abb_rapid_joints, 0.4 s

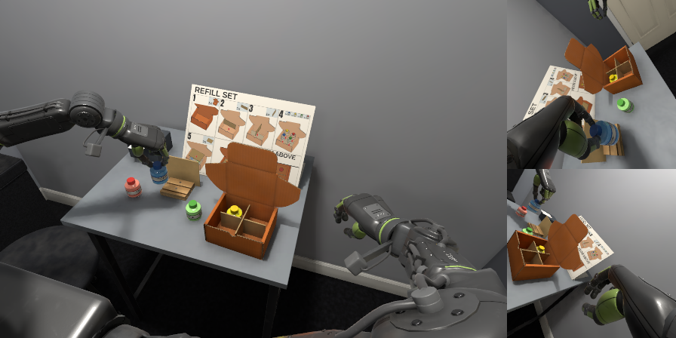R joints -3 135 -34 104 44 38 60, 443 -435 994, 38 13 -92, 75 54 38, 13, tips 15 33 125, 24 61 125, 6 61 126, -10 40 66, -21 39 60. L joints 94 41 -81 102 87 -61 -6, 516 76 978, 21 5 -98, -41 91 -5, 9, tips 15 -30 124, 15 -63 125, 7 -45 63, -10 -42 56, -22 -41 51. Torso joints 329. Base. Camera -14 -337 1506, 73 19 -65, 28 -96 3
T_ROB_R: MoveAbsJ [-3.2,135.0,-34.2,104.5,43.5,37.6,59.7], vmax, fine, tool0;
T_ROB_R: g_MoveTo 13.3;
T_ROB_R: Set_thumb [15.0,32.8,124.6];
T_ROB_R: Set_index [23.9,60.9,125.4];
T_ROB_R: Set_middle [6.4,61.2,125.6];
T_ROB_R: Set_ring [-9.8,39.9,65.9];
T_ROB_R: Set_little [-21.1,38.8,59.7];
T_ROB_L: MoveAbsJ [94.3,41.2,-80.6,102.4,87.2,-60.7,-5.9], vmax, fine, tool0;
T_ROB_L: g_MoveTo 8.6;
T_ROB_L: Set_thumb [15.1,-30.3,123.7];
T_ROB_L: Set_index [15.2,-63.2,125.0];
T_ROB_L: Set_middle [6.9,-44.6,62.9];
T_ROB_L: Set_ring [-10.3,-41.9,56.1];
T_ROB_L: Set_little [-21.7,-41.3,51.3];
Set_torso [328.6];
Set_base [0.0,0.0,0.0];

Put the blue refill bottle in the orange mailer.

T_ROB_R: MoveAbsJ [-3.1,135.1,-34.2,104.6,43.5,37.6,59.7], vmax, fine, tool0;
T_ROB_R: g_MoveTo 13.1;
T_ROB_R: Set_thumb [15.0,32.7,124.7];
T_ROB_R: Set_middle [6.3,61.6,125.2];
T_ROB_R: Set_ring [-9.9,39.9,65.7];
T_ROB_R: Set_little [-21.3,39.2,59.4];
T_ROB_L: MoveAbsJ [95.6,27.3,-81.8,102.2,78.1,-62.2,9.5], vmax, fine, tool0;
T_ROB_L: g_MoveTo 0.0;
T_ROB_L: Set_thumb [17.0,-49.0,117.6];
T_ROB_L: Set_index [18.2,-44.9,118.7];
T_ROB_L: Set_middle [6.9,-44.6,62.8];
T_ROB_L: Set_ring [-10.5,-42.1,55.7];
T_ROB_L: Set_little [-21.3,-41.2,51.3];
